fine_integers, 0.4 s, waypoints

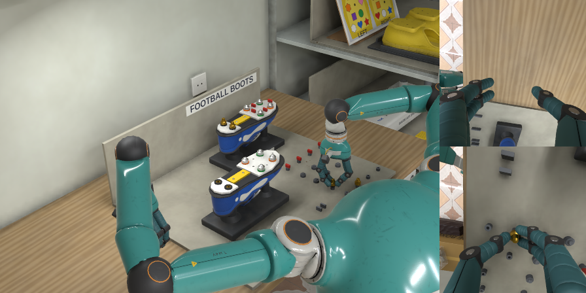R 441 -186 42, 0 -1 -100, 87 49 0, 9, tips 0 -12 145, 12 13 146, -12 14 146. L 349 458 177, 0 -1 -100, 91 41 0, 62, tips 0 40 145, 12 -39 146, -12 -39 147. Base. Camera -741 850 1076, 76 -42 -50, -51 -86 -5
44059,-18615,4173,15755,27086,-109,856,0,-1213,14488,1151,1270,14638,-1152,1436,14618,34930,45755,17693,17074,26264,-107,6230,0,4039,14510,1152,-3908,14636,-1152,-3894,14660,0,0,0

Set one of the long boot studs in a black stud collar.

44224,-14895,11801,14668,27712,-90,0,0,-278,14088,1151,537,14373,-1152,680,14378,34924,45756,17695,17075,26264,-107,6283,0,4065,14511,1151,-3944,14639,-1152,-3930,14663,-4,3,2
